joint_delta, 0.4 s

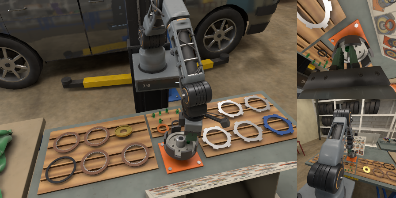R joints -9 40 93 0 47 -65, 555 76 106, 0 1 -100, 96 -28 0, 18. Torso joints 541. Base. Camera 1009 -102 673, -77 5 -64, 11 99 -5

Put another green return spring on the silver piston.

R521405622496473482503
